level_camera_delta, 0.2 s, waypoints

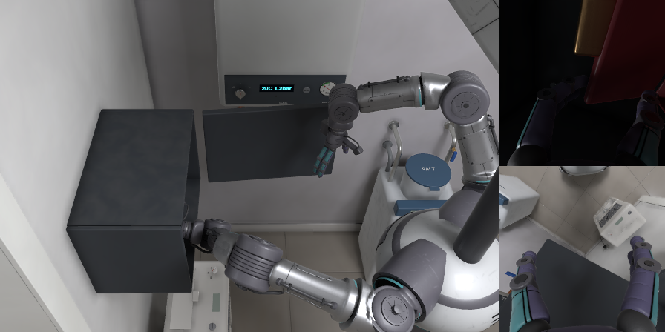R 194 812 746, 0 100 0, -72 0 -69, 83, tips 0 -50 96, 8 49 97, -8 49 97. L -235 851 605, -97 -22 6, -21 97 13, 53, tips 0 61 89, 8 0 95, -8 -7 97. Camera 971, 0 74 67, 100 -1 0

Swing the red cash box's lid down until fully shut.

R500500500 L523494512499505470504t500500500i500492502m500500500
